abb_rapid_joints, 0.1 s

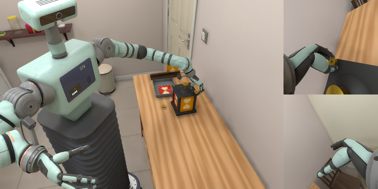R joints 3 77 25 127 -131 56 -86, 446 -339 582, 61 74 -27, 77 -63 1, 81, tips 13 -10 103, 18 89 104, 3 90 105. L joints 12 62 -12 77 81 -56 11, 464 529 176, -1 0 -100, -100 0 1, 21, tips 13 -23 104, 20 -57 105, 5 -57 105. Torso joints 426. Base. Camera 709 -502 1008, -41 65 -63, 87 49 -6
T_ROB_R: MoveAbsJ [2.8,76.9,24.8,126.7,-131.4,55.5,-86.0], vmax, fine, tool0;
T_ROB_R: g_MoveTo 80.6;
T_ROB_R: Set_thumb [12.6,-10.3,103.3];
T_ROB_R: Set_index [17.8,89.0,104.3];
T_ROB_R: Set_middle [3.4,89.6,105.3];
T_ROB_L: MoveAbsJ [11.8,62.3,-11.8,77.0,80.7,-56.4,11.3], vmax, fine, tool0;
T_ROB_L: g_MoveTo 21.1;
T_ROB_L: Set_thumb [12.8,-23.4,104.3];
T_ROB_L: Set_index [20.2,-57.2,105.1];
T_ROB_L: Set_middle [4.9,-57.0,104.7];
Set_torso [426.0];
Set_base [0.0,0.0,0.0];

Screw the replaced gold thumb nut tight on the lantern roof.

T_ROB_L: MoveAbsJ [16.4,60.7,-10.5,66.2,102.3,-64.5,-23.0], vmax, fine, tool0;
T_ROB_L: g_MoveTo 6.3;
T_ROB_L: Set_thumb [14.0,-34.3,101.5];
T_ROB_L: Set_index [19.4,-51.8,104.0];
T_ROB_L: Set_middle [5.0,-52.3,103.7];
Set_base [0.1,-0.1,0.0];
